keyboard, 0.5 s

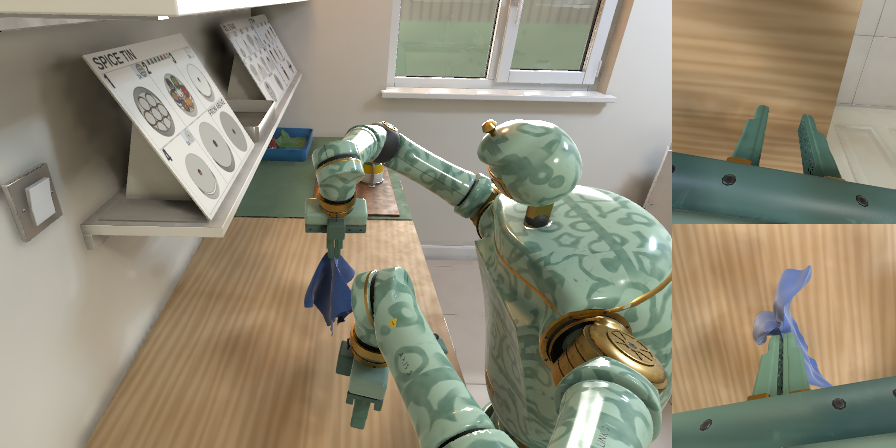R 5 448 725, -2 96 27, 100 1 3, 2. L 46 540 431, -10 99 3, -18 1 -98, 31. Base. Camera 676, 1 47 88, 100 -2 0

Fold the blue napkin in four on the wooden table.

R> d1 w2 k1 e3 x1
